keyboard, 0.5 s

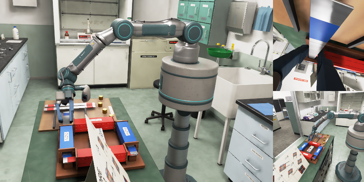R -286 550 1030, 21 64 -74, 96 -1 27, 29. Base. Camera 1492, 2 35 94, 100 -6 0

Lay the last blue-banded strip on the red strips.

> d1 f2 s2 k1 z10
